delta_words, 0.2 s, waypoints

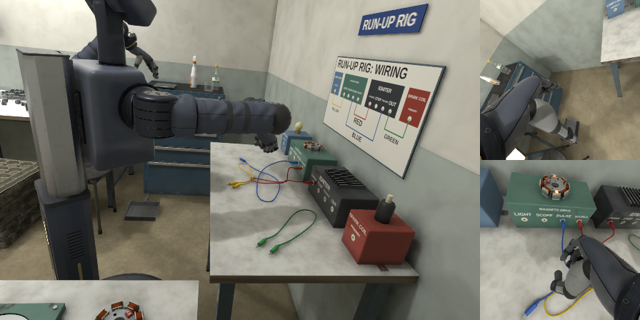R 151 408 1133, -6 92 39, 91 22 -36, 12, tips 17 28 106, 17 65 107, 7 44 74, -10 40 66, -21 39 59. L -446 176 1383, 0 100 0, -74 0 -67, 96, tips 15 12 123, 21 -106 124, 4 -106 125, -13 -107 122, -28 -104 102. Base. Camera 494, 4 38 92, 99 -11 0

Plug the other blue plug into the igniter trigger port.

R left 8 down 2 away 4 ccw 9 tipright 2 open 1t500499501i500500500m500500499l500500500 B500500500
